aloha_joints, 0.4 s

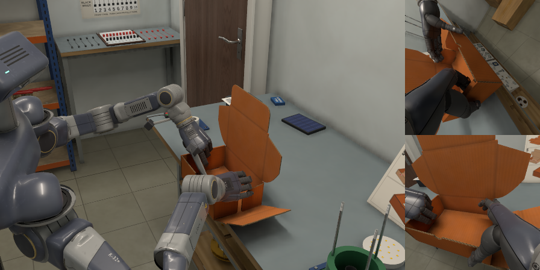R joints 56 86 -85 107 77 -39 70, 525 -68 70, 3 70 -71, 100 1 5, 96, tips -6 -1 122, 21 130 107, 4 130 108, -13 130 105, -32 124 84. L joints 37 78 -63 85 85 -80 -53, 554 112 41, 36 11 -93, -1 99 12, 5, tips 17 -34 124, 23 -55 124, 6 -54 122, -11 -44 55, -23 -42 51. Torso joints 371. Base. Camera 117 -898 727, 36 81 -47, 91 -40 0
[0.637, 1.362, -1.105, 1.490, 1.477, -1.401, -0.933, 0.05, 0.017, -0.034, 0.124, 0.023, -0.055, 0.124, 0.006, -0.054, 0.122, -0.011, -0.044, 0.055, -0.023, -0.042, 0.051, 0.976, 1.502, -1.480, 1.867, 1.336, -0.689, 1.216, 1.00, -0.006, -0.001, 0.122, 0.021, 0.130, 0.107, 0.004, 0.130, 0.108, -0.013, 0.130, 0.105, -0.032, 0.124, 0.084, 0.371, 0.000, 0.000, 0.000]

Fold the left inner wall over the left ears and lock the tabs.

[0.628, 1.336, -1.121, 1.432, 1.517, -1.398, -0.953, 0.00, 0.017, -0.053, 0.117, 0.022, -0.050, 0.122, 0.006, -0.053, 0.121, -0.010, -0.043, 0.057, -0.022, -0.042, 0.051, 0.971, 1.492, -1.487, 1.854, 1.343, -0.684, 1.207, 1.00, -0.007, 0.002, 0.122, 0.022, 0.130, 0.107, 0.004, 0.130, 0.108, -0.017, 0.130, 0.105, -0.029, 0.122, 0.087, 0.373, 0.000, 0.000, 0.000]
